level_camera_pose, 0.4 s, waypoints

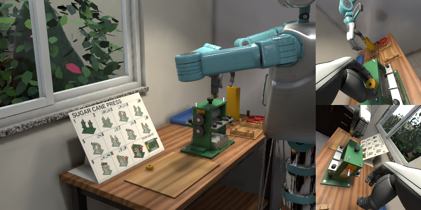R 336 379 1777, 0 100 0, -92 0 -39, 42, tips 15 18 125, 21 75 125, 4 75 125. L 244 369 1536, 0 100 0, -18 0 -98, 23, tips 15 -28 124, 21 -66 126, 4 -65 125. Base. Camera 647, -1 26 97, 100 2 0
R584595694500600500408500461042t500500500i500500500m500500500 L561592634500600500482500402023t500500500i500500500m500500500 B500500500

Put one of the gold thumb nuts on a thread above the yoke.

Rt500499500m500501501 L572589655500600500482500402008t503480494i499515495m500505498
